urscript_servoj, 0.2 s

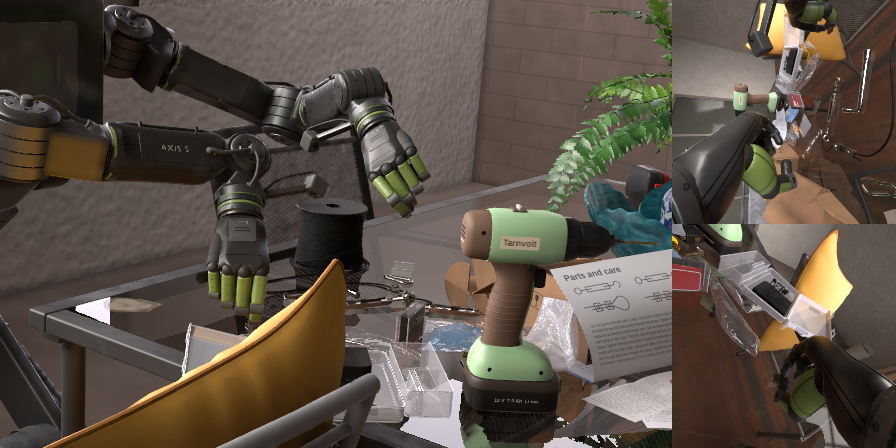R joints 76 3 -91 71 41 -100 114, 550 -24 5, 4 -3 -100, 69 -73 5, 0, tips 18 37 105, 20 54 108, 6 44 67, -9 40 60, -21 40 54. L joints 55 47 -45 94 59 -56 -38, 610 250 119, 56 24 -80, -46 88 -6, 13, tips 17 -27 106, 17 -67 107, 7 -43 74, -10 -40 66, -21 -40 59. Torso joints 266. Camera 1435 -1062 481, -57 78 -24, 80 60 7
servoj([1.3189, 0.0568, -1.5946, 1.2410, 0.7196, -1.7531, 1.9908]) # right
rq_move(255) # right
set_thumb([0.018, 0.037, 0.105]) # right
set_index([0.020, 0.054, 0.108]) # right
set_middle([0.006, 0.044, 0.067]) # right
set_ring([-0.009, 0.040, 0.060]) # right
set_little([-0.021, 0.040, 0.054]) # right
servoj([0.9654, 0.8238, -0.7939, 1.6412, 1.0296, -0.9776, -0.6708]) # left
rq_move(220) # left
set_thumb([0.017, -0.027, 0.106]) # left
set_index([0.017, -0.067, 0.107]) # left
set_middle([0.007, -0.043, 0.074]) # left
set_ring([-0.010, -0.040, 0.066]) # left
set_little([-0.021, -0.040, 0.059]) # left
set_torso([0.266])

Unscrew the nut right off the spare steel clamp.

servoj([1.3285, 0.2249, -1.6298, 1.4661, 0.6596, -1.5024, 1.7029]) # right
set_thumb([0.019, 0.042, 0.103]) # right
set_index([0.020, 0.048, 0.105]) # right
set_middle([0.006, 0.044, 0.064]) # right
set_ring([-0.010, 0.041, 0.058]) # right
set_little([-0.020, 0.041, 0.052]) # right
servoj([0.9646, 0.8237, -0.7943, 1.6404, 1.0292, -0.9766, -0.6713]) # left
rq_move(219) # left
set_index([0.017, -0.068, 0.108]) # left
set_middle([0.007, -0.044, 0.073]) # left
set_ring([-0.010, -0.041, 0.065]) # left
set_little([-0.022, -0.040, 0.058]) # left
